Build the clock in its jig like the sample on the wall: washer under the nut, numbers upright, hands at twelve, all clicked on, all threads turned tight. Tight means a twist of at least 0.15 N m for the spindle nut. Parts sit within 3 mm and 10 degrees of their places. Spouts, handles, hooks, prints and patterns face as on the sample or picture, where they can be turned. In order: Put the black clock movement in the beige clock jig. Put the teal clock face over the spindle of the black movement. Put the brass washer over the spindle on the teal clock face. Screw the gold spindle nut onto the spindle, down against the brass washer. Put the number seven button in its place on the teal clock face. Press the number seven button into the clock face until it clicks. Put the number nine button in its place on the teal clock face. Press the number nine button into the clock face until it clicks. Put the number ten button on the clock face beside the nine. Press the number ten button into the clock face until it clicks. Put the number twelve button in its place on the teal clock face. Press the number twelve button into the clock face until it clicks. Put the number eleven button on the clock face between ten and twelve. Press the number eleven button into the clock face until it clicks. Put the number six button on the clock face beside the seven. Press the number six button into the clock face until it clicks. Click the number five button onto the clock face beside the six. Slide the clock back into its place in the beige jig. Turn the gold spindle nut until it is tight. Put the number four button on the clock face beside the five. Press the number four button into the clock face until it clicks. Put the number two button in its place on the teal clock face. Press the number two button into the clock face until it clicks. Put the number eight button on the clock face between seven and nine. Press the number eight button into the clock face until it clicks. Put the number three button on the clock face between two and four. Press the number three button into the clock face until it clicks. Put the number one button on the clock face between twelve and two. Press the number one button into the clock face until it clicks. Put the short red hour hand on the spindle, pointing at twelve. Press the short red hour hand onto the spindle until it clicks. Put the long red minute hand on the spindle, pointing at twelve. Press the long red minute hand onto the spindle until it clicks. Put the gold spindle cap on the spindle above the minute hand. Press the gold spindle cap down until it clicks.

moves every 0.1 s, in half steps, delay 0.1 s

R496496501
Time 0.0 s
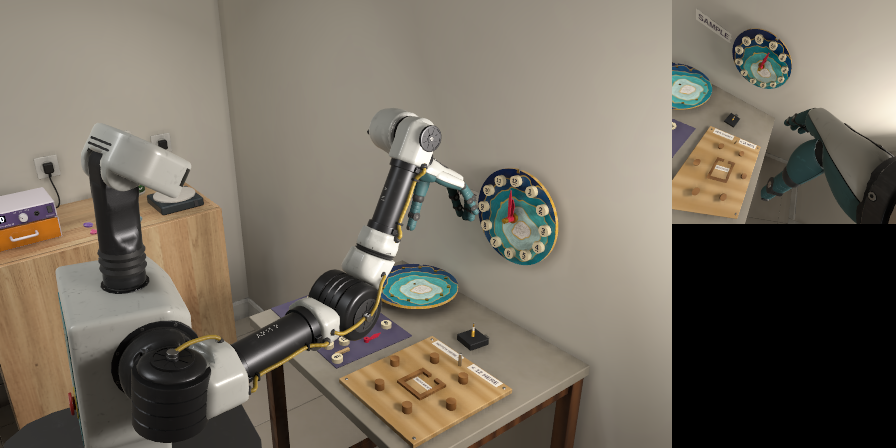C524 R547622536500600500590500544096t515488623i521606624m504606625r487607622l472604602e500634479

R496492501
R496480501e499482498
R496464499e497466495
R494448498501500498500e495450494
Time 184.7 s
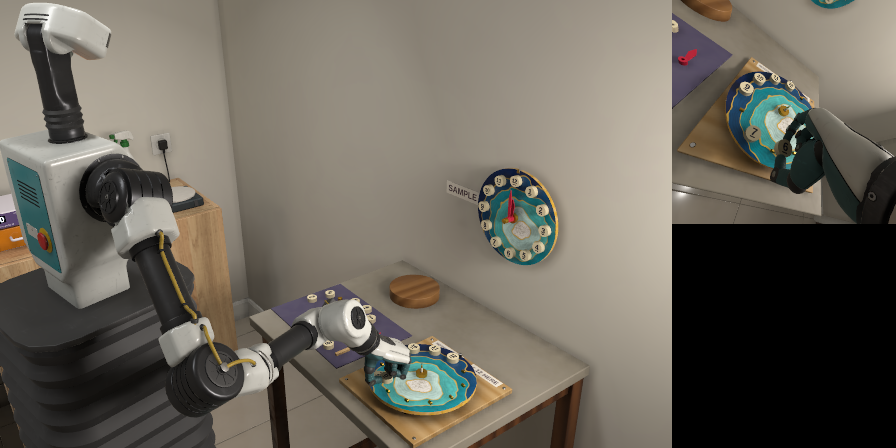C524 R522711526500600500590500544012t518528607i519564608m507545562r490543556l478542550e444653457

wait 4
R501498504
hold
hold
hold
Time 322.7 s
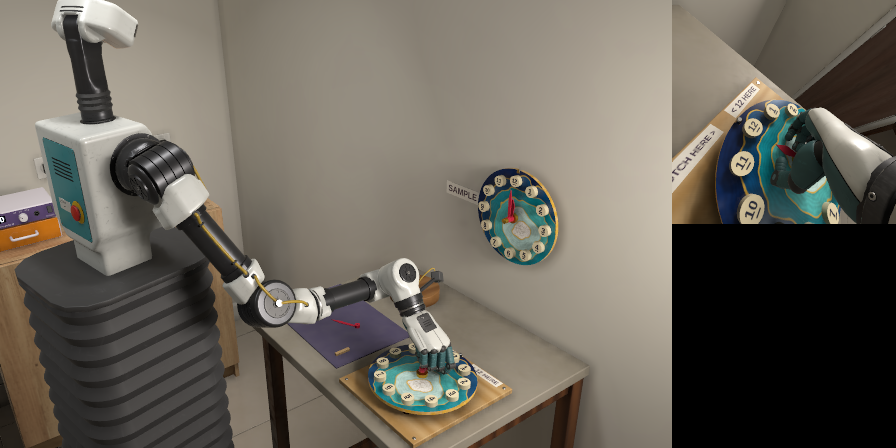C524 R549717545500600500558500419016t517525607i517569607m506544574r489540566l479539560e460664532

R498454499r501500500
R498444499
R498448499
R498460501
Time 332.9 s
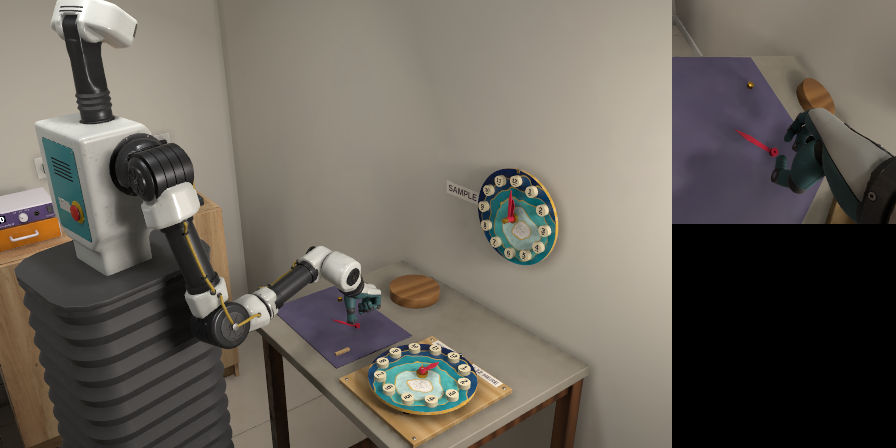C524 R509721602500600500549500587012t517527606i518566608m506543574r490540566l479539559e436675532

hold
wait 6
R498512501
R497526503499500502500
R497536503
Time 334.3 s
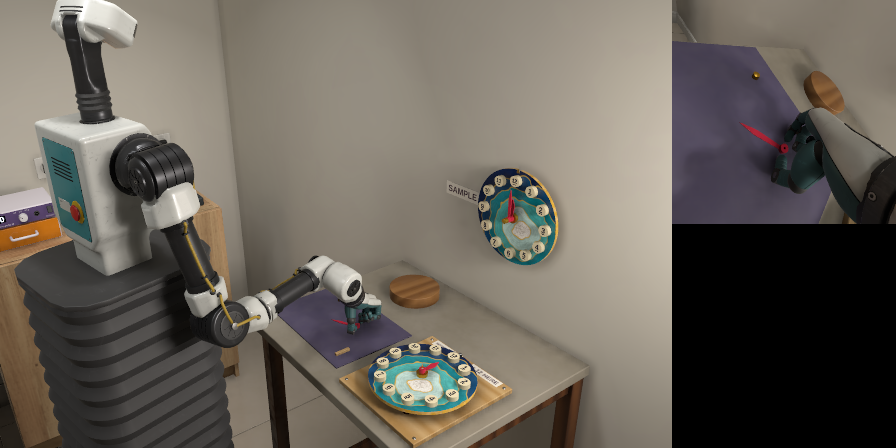C524 R509728603499600500549500587012t517527606i518565607m506543574r490540566l479539559e435676534

Rt500505500i500496501
hold
Ri500495500
Ri501495500
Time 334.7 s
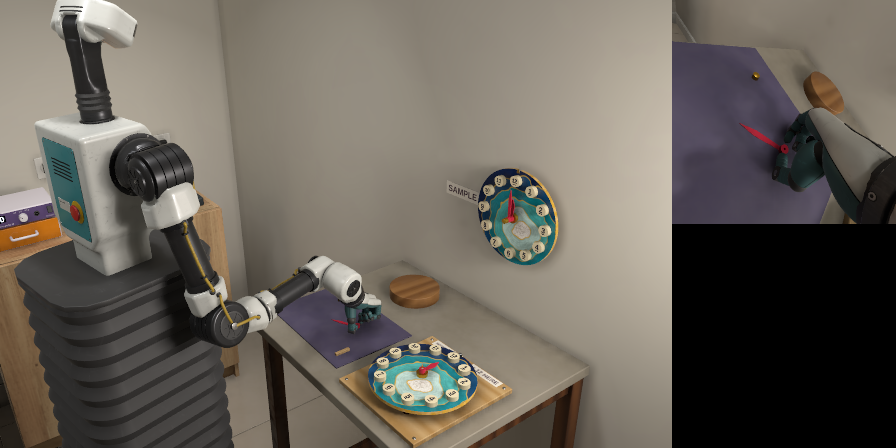C524 R509728603500600500549500587006t517532606i518563608m506543574r490540566l479539559e435676534

Rt501502500i501495500
Rt500502500i500495500
Rt500502500i500495500
Rt500499499i500498499
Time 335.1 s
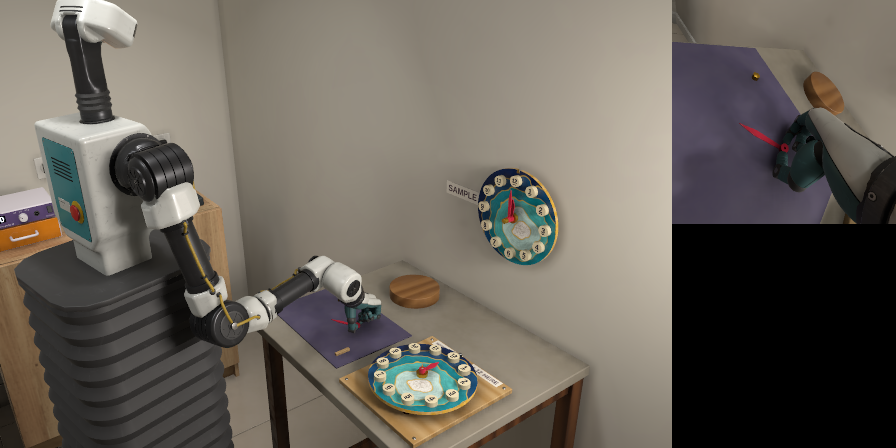C524 R509728603499600500549500587003t517533607i518560608m506543574r490540566l479539559e435676534

Rt501502498i501496498m500500498r500500498l500500499
Rt501505496i501494496m500500497r500500497l500500497
R499498498t501506497m500500497
R499482496500502500500t500506498i501494498m500500497r500500497
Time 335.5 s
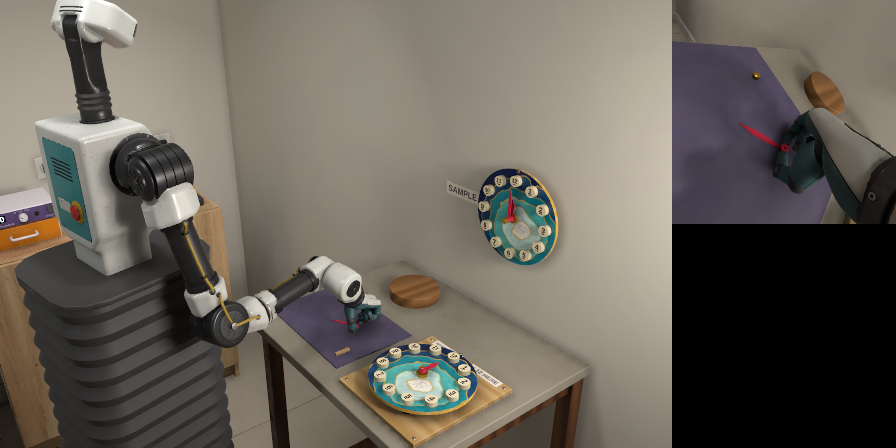C524 R509729603499600500549500587002t518534605i518558607m506543571r491540563l479539557e435676534

R504464489500508500500m500500497r500500497l501500498
R518450470501530498500t500506498m500500497l501501498
R530450444498554499500i501493497m500500497r500500497l500501498
R540452424498572499500t501507497m500500497l500500498
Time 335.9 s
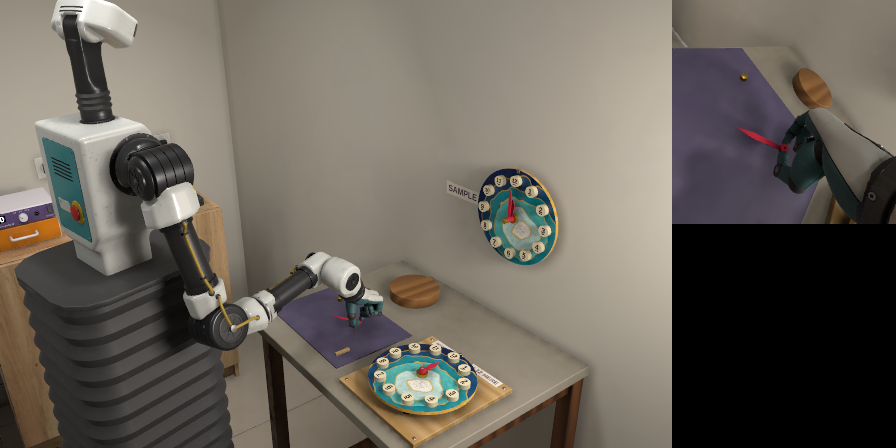C524 R512721596499600500564500577002t517534606i518558608m506543568r491540560l479540554e435675528

R545456415500580500500m500500497r499500497l500500498
R545462413500582500500
R547466414498584499500m500501498r499501498l500501498
R548468412498586499500
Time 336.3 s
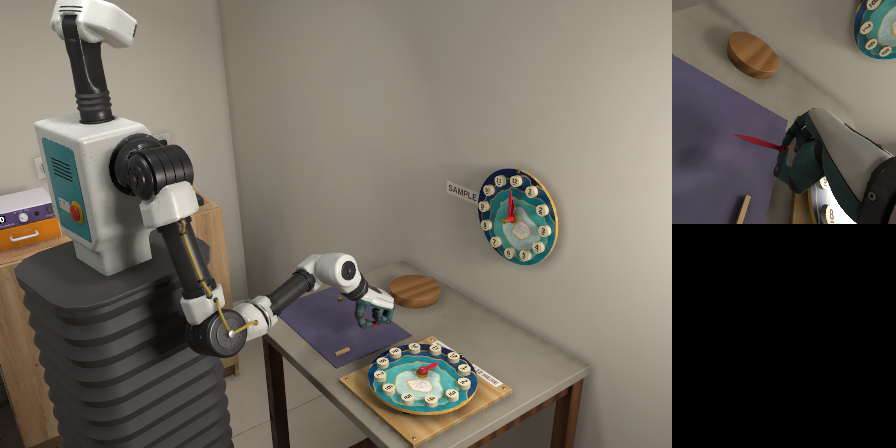C524 R521713579499600501595501530002t517534606i518558608m506544564r490540557l479540552e437673520

R548470412498584499500
R548474410498586501500m500501499r500502499l500501499
R550476411498586501500
R548480410498586501500
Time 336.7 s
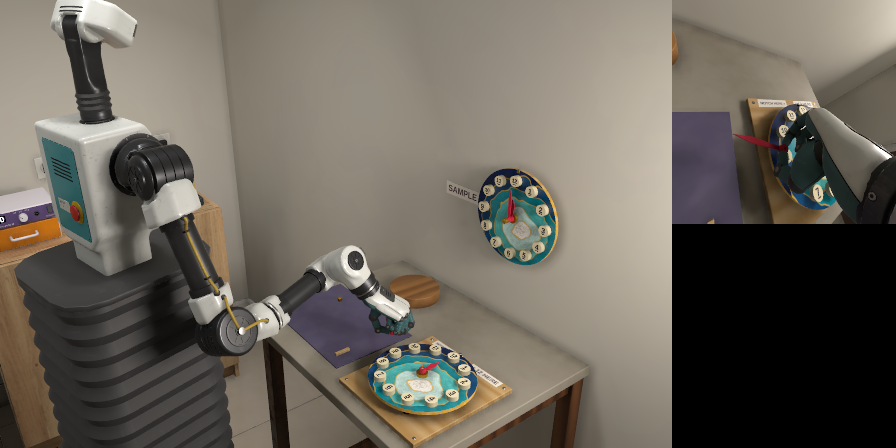C524 R530709561499600501596501472002t517534606i518558608m506545563r490542556l478542551e444670517

R547482414496584499500
R544484417496580499500
R539488426498570499500
R527502446499552502500
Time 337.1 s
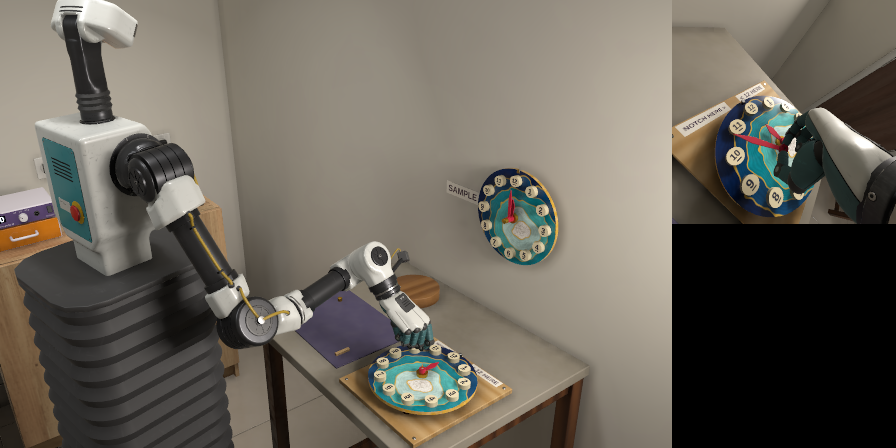C524 R539706544500600500568500427002t517534606i518558608m506545563r490542556l478542551e455665518

R517512465499534502500
R507510485498516499500
R499502496498506499500
R498498501
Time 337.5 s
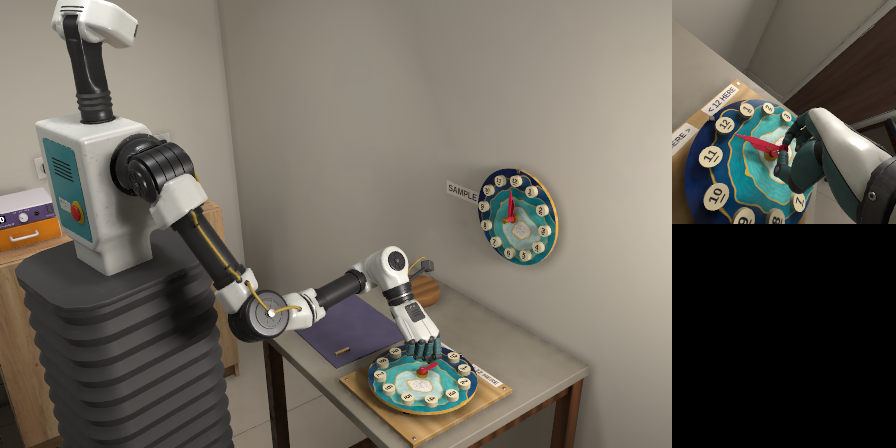C524 R542708540500600500556500417002t517534606i518558608m506545563r490542556l478542551e457664519

hold
hold
hold
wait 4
R498498501500510500500
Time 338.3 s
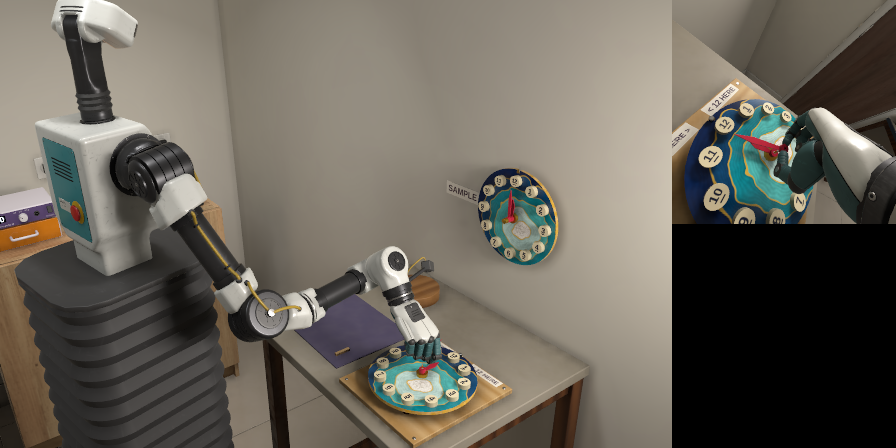C524 R542708540499600500556500417002t517534606i518558608m506545563r490542556l478542551e457664520

R498502501500522500500
R498504501500534500500
R498506501500536500500
R498510501500526500500
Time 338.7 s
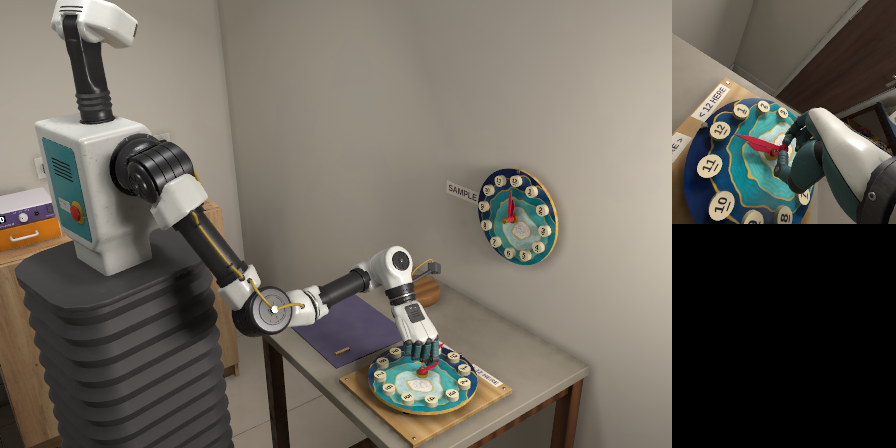C524 R542710540499600500539501408002t517534606i518558608m506545563r490542556l478542551e460664526

R498512501500514500500
hold
hold
hold
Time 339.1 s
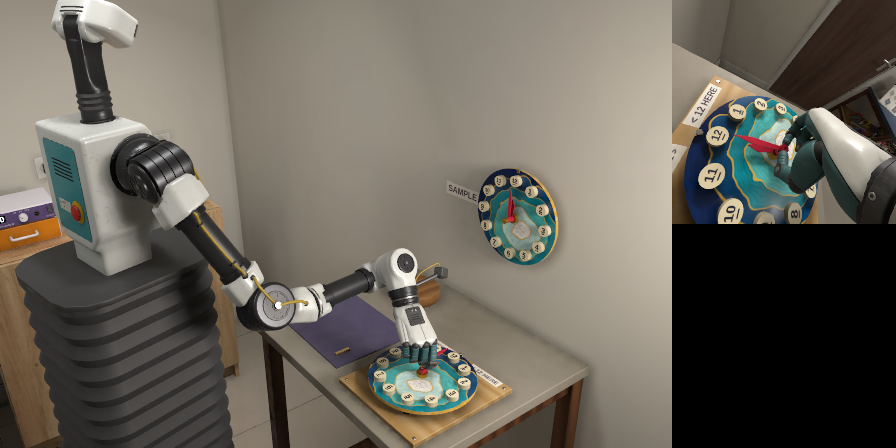C524 R542711540499600500533501406002t517534606i518558608m506545563r490542556l478542551e460664528

R498504499
R498510501
R498512501
R496512501
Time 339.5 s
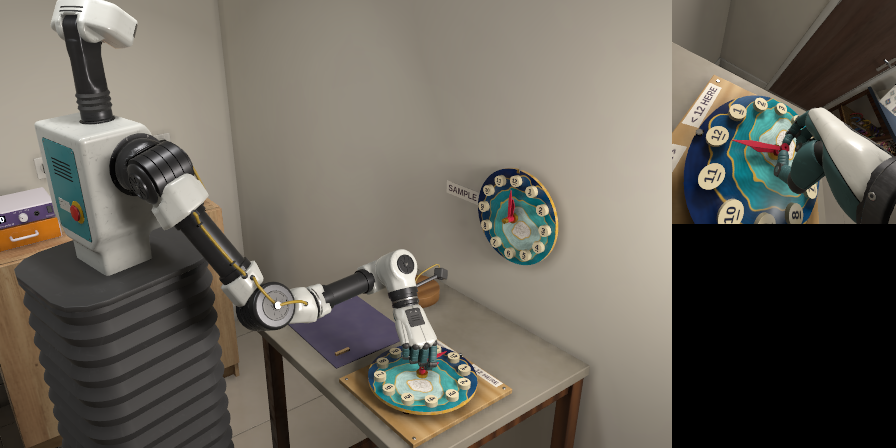C524 R542713540500600500533500406002t517535605i518557607m506545563r490542556l478542551e460664529

hold
hold
hold
hold
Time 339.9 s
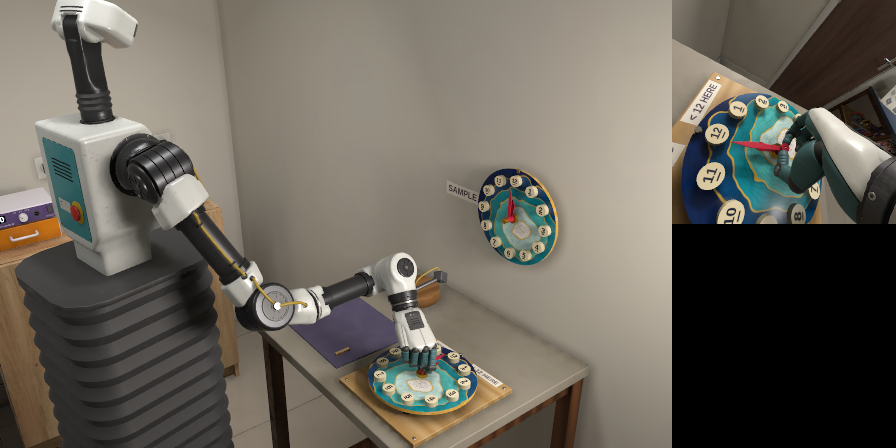C524 R541714540499600500533501406002t517535605i518558608m506545563r490542556l478542551e460664529

hold
hold
Rt501503499i501496498
Rt500499500i500499500
Rt500498500i500502500
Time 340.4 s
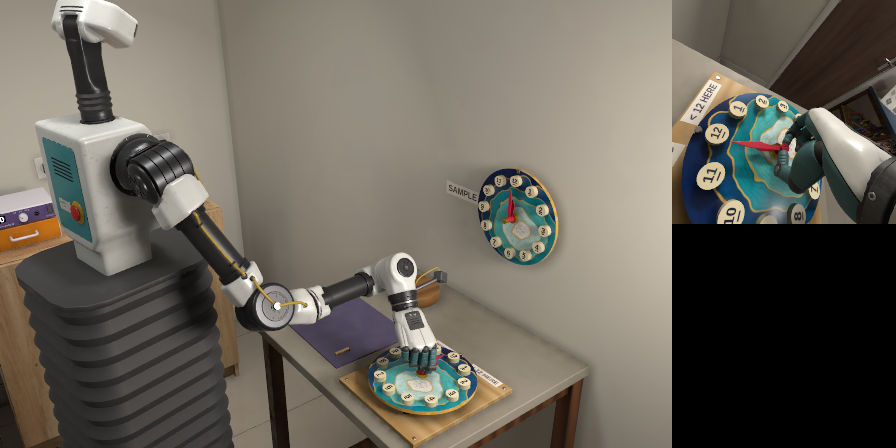C524 R541714540499600500533501406002t518535606i518558608m506545563r490542556l478542551e460664529

Rt500496500i500504500
Rt500491501i499509499m500499503r500499502l500499501
Ri499509499m500498507r500497503l501497503
Rt500496500i499506500m500498507r500498506l500499504
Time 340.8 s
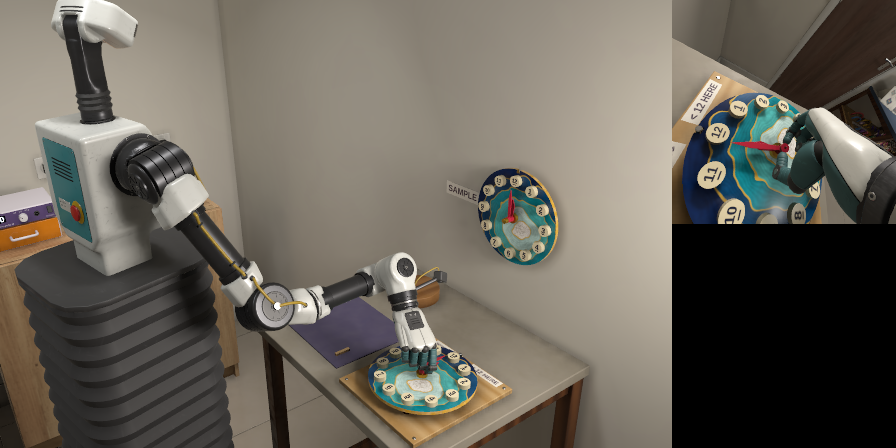C524 R541714540499600501533501406011t517528606i518564607m506545564r490542557l478541551e460664529

Ri500502501m500499507r500499504l500499503
Rt500501500m500500505r500500503l500501504
R500492500i500499500r500500502l501499504
R500482500r500500502l501499504
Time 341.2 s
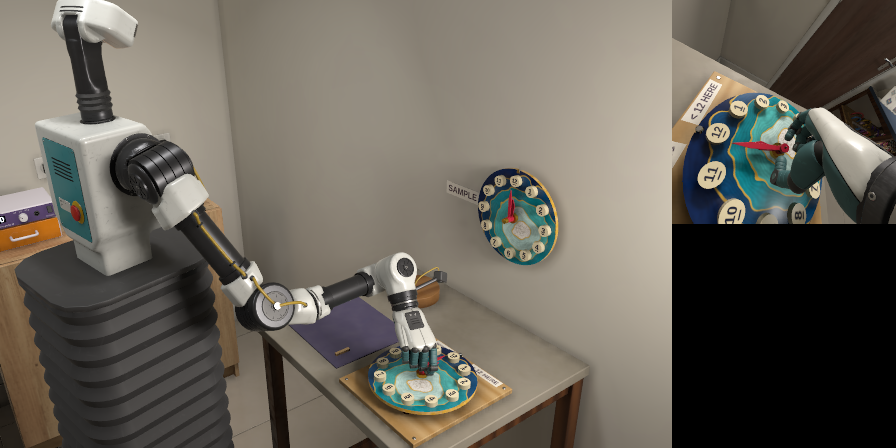C524 R541714540499600500533501406015t517526606i518568608m506543573r490540562l478540556e460664529

R498470501r500500502
R498462501r500500502
R498460499r500500502
R498466499
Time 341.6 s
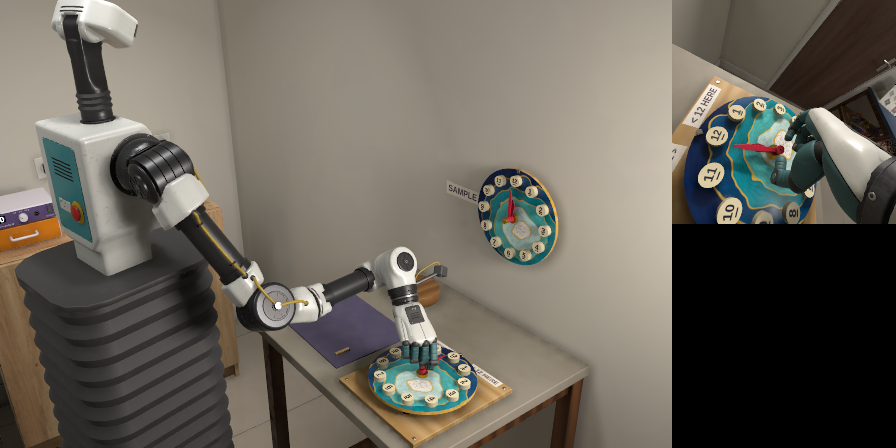C524 R542709540499600500533501406014t517526606i517568608m506543574r490540564l479539559e461663527

hold
R498492501
hold
hold
hold
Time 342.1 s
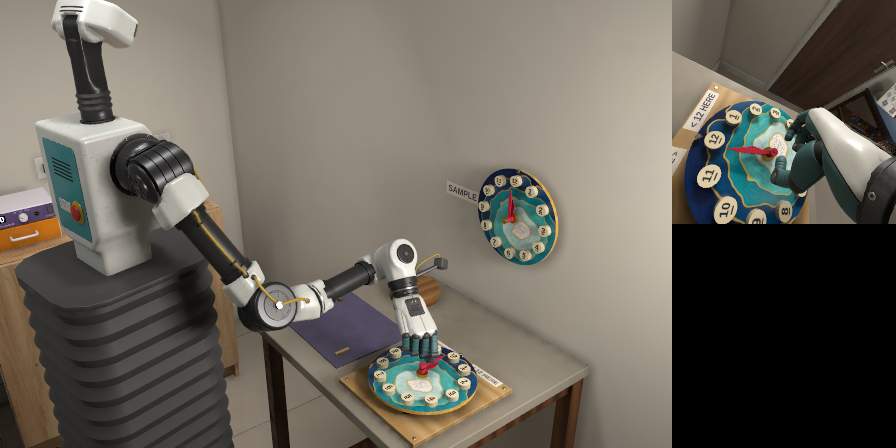C524 R542706540499600500533501406014t517526606i517568608m506543574r490540565l479539559e461663526

R512504510500490500500t499497500i499503500
R527512521500478500500
R544524534501464498500i500502500
R551534539499460498500t500499500
R539544529499468498500
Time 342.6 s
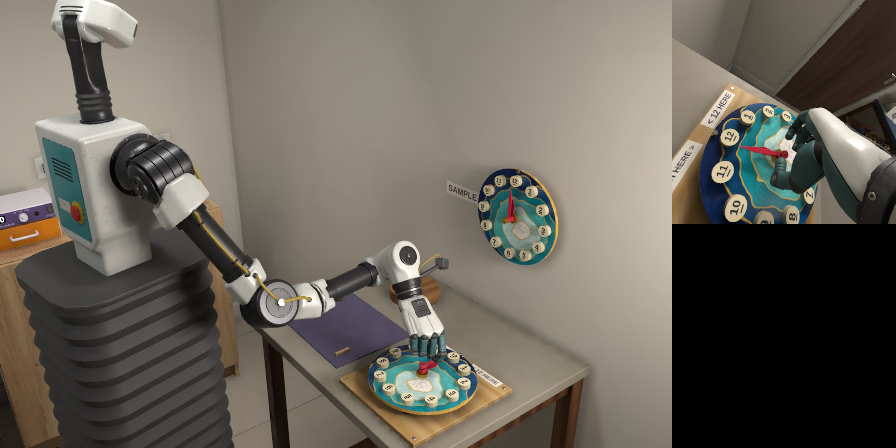C524 R548709544499600500549501413018t517524606i517570608m506543574r490540565l479539559e463663532

R520542517501482498500
R505526506
hold
hold
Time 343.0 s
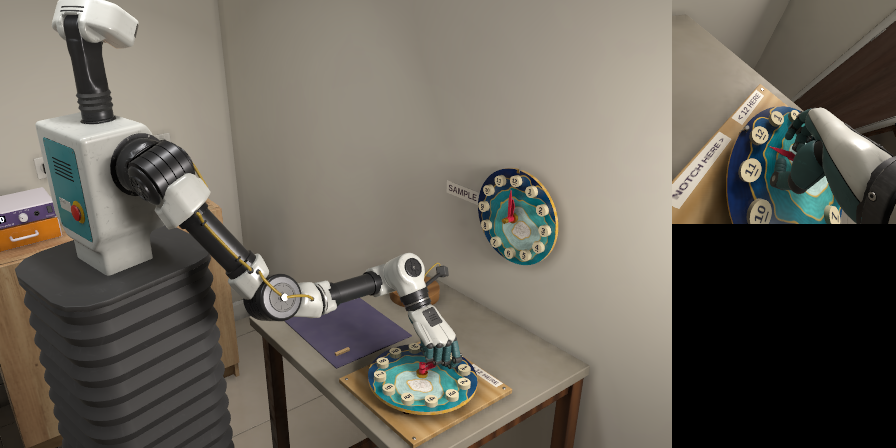C524 R552717547500600500558500419018t517524606i517570608m506543574r490540565l479539559e463663536

R496496499
hold
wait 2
R498494499
hold
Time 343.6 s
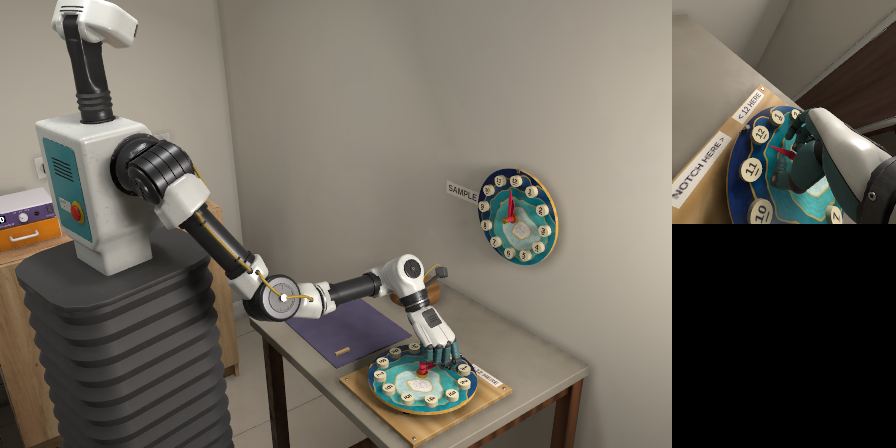C524 R552717547500600500558500419018t517524606i517570608m506543574r490540565l479539559e462663535

hold
hold
Rt501511500i501489500
Rt500502499i500498499
Rt500503500i500497500
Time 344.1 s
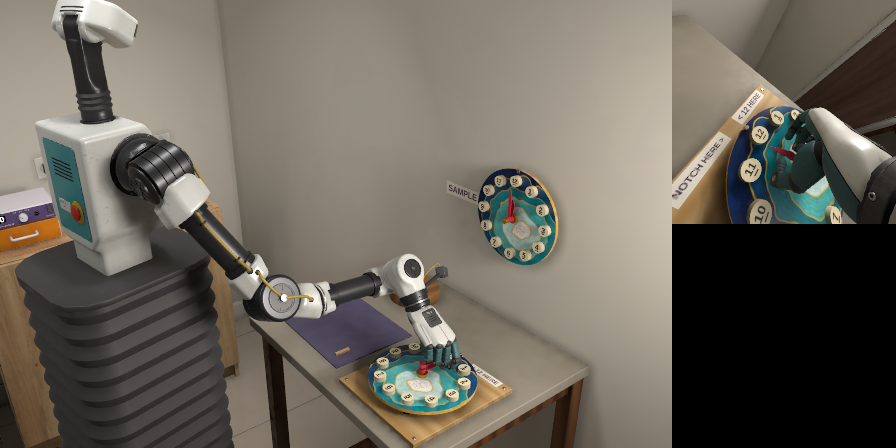C524 R552717547500600500558500419011t517528607i518565608m506543574r490540565l479539559e462663535

Rt500502500i500499500
Rt500500499i500495499m500500499
Rt501501500i501496500m500500501
Rt501503500i501496500
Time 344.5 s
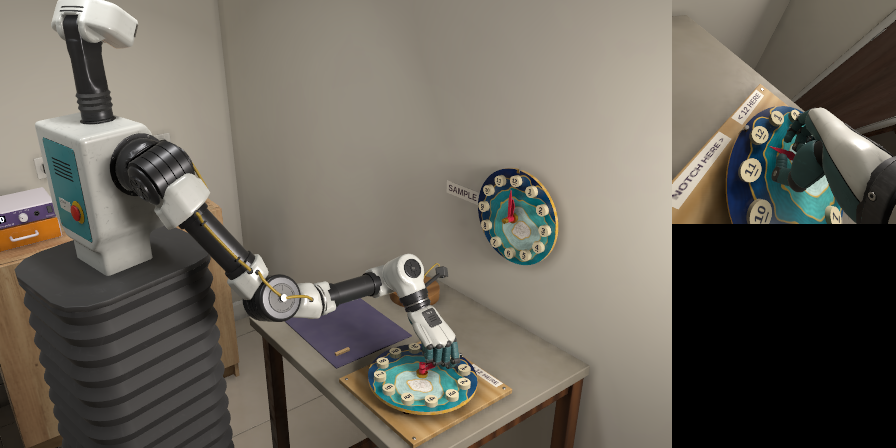C524 R552717547500600500558500419009t517529606i518563607m506543573r490540565l479539559e462663535

Ri500497501
Rt500504500
Rt500500499i500499500
Rt500502499i501496498m500500499l500500499
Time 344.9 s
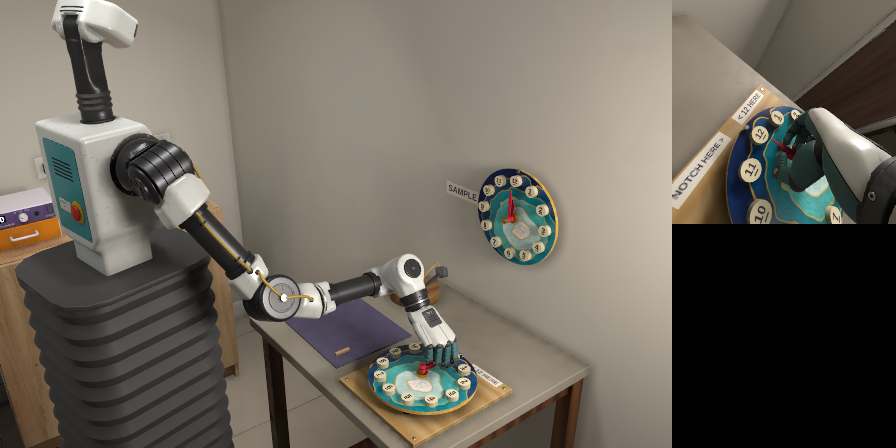C524 R552717547500600500558500419004t518533606i518560608m506543574r490540565l479539559e462663535

Rt500501500i500500499m500501500l500500501
Rt500501500i500498499m500500499l501500500
Rt500501501i500502501m500500501l500500501
Ri500501501
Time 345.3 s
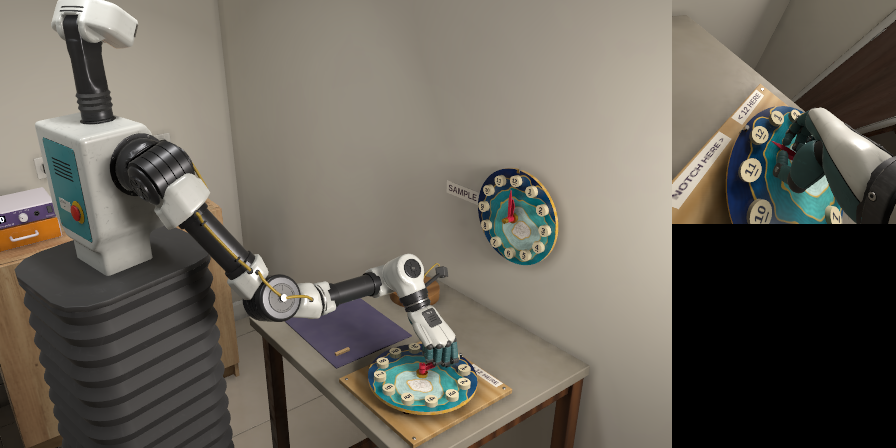C524 R552717547500600500558500419002t518535607i519560608m506543575r490540566l478539560e462663535

hold
hold
Rt500493501i499507500
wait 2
R498494499t500498499
hold
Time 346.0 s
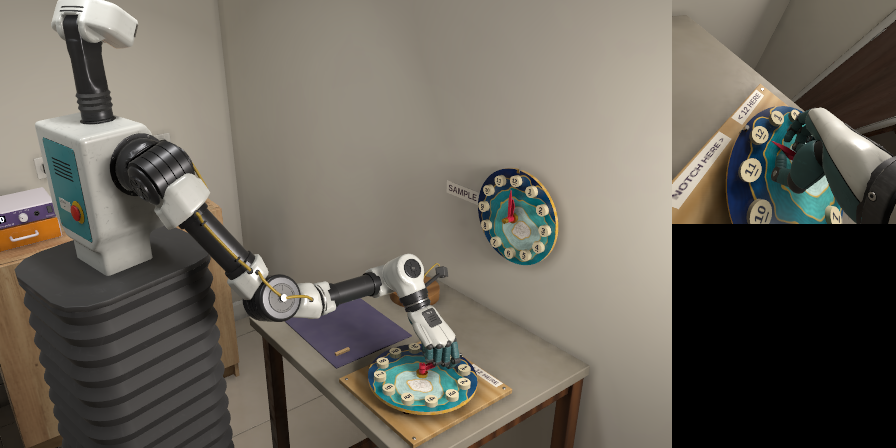C524 R552717547500600500558500419012t518528608i518566608m506543575r490540566l478539560e462663535

hold
hold
R498492501
R498486501
R496478501
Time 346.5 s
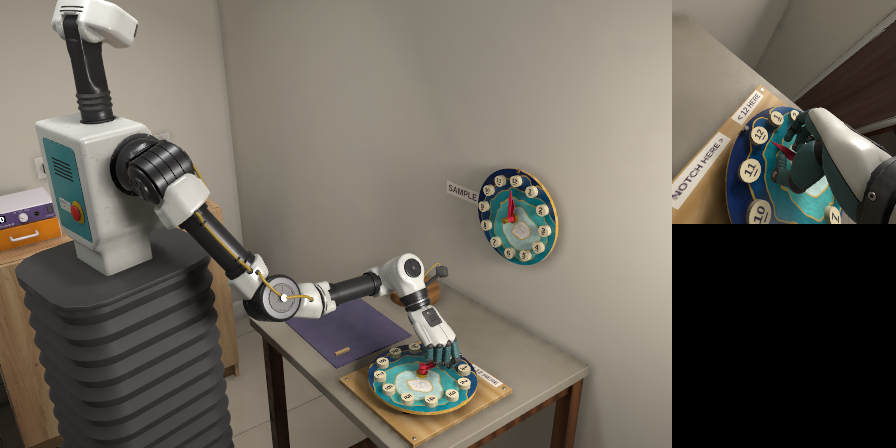C524 R552716547500600500558500419012t518528606i518567608m506543575r490540566l478539560e463663535

R496468499
R498458499
R500454500
R498460501
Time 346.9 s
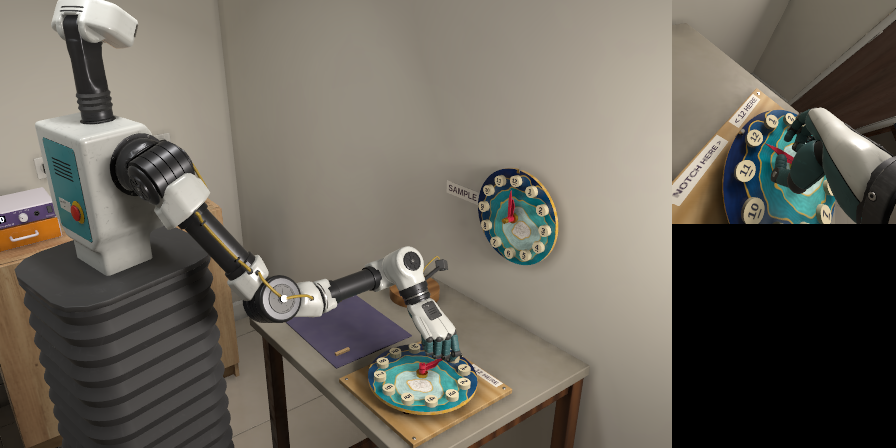C524 R552710547500600500558500419012t518528606i518567608m506543575r490540566l478539560e463662533

R498474501
R498486501
hold
hold
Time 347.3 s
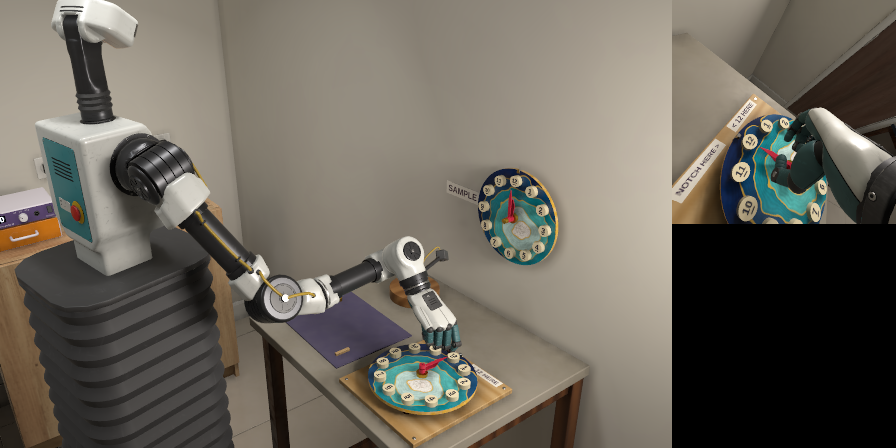C524 R552705547500600500558500419012t518528606i518567608m506543575r490540566l478539560e464662532

hold
Rt500499501i500501502
Rt500493509i499509511m499501511
Rt501479517i501524517m499512532
Rt500468516i504532514m499540547
Rt498469508i504526506m501559538
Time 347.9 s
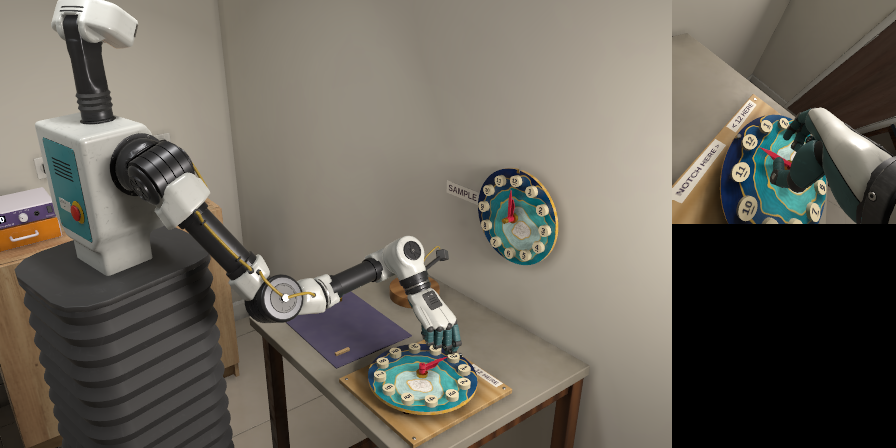C524 R552705547500600500558500419035t518515619i517584623m505547596r490540566l478539560e464662532

Ri503513500m501546519
Rt497490499i504506499m501529503
Rm501511500
Ri502503499
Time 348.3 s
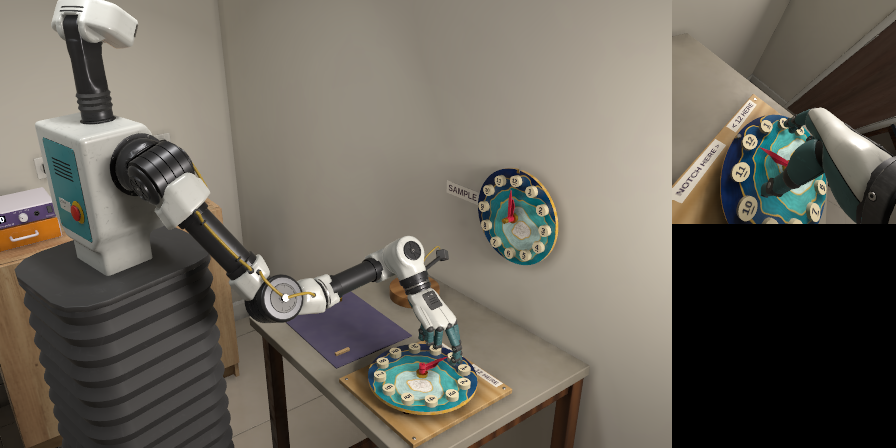C524 R552705547500600500558500419096t515489623i522603625m506602626r490540566l478539560e464662532

Rt500506501i500498500m500497499
R487496502499500502500t500515501i500489500m500489499
R474496504497500503500m500489500
R461498505497500503500t500505500i500493499m500494500
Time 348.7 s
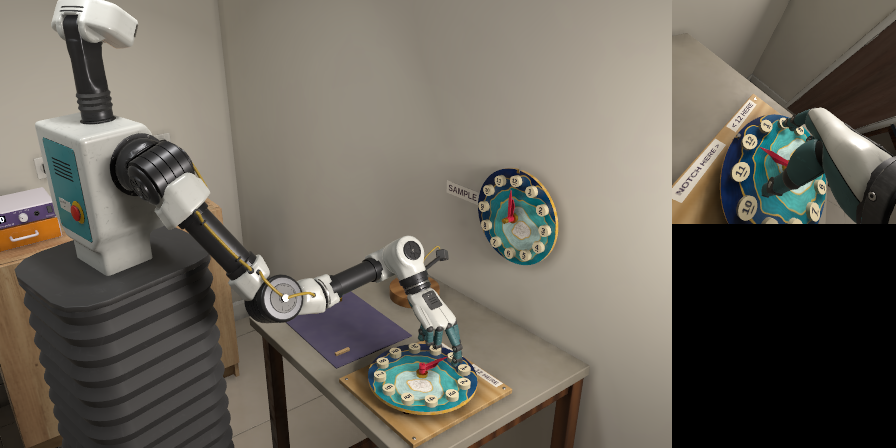C524 R551705547499600500558500419084t515498625i523596627m506598625r490540566l478539560e463663532

R454498507496500505500t500502500m500494500
R450498506496500505500i500498500m500496500
R452496506496500505500
R456496507496500505500
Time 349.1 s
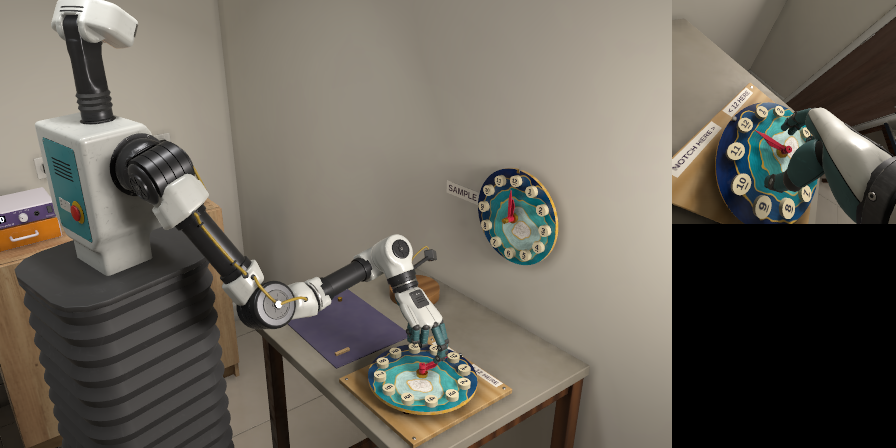C524 R542706548496600498558500419074t515502624i523591625m506591625r490540566l478539560e458666530

R460496507496500505500
R474496504
hold
hold
